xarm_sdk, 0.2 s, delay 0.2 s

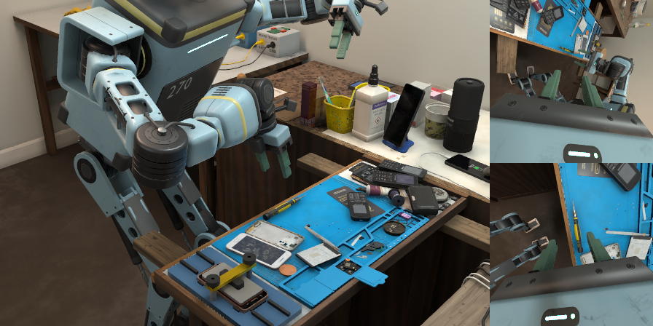R 392 -66 872, 16 24 -96, 97 -21 11, 57. L 412 225 1089, 9 -72 -69, -14 -70 70, 41. Base. Camera 945 -1145 1535, -45 76 -47, 86 51 0
right.set_servo_cartesian([392.3, -65.5, 871.6, 173.5, -15.5, 79.4])
right.set_gripper_position(437)
left.set_servo_cartesian([412.0, 225.1, 1088.8, 134.5, -9.3, -1.8])
left.set_gripper_position(313)
base.move(0.0, 0.0, 0.0)

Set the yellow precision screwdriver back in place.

right.set_servo_cartesian([387.1, -63.1, 906.1, 180.0, -21.8, 80.0])
right.set_gripper_position(460)
left.set_servo_cartesian([412.0, 225.0, 1088.7, 134.5, -9.3, -1.8])
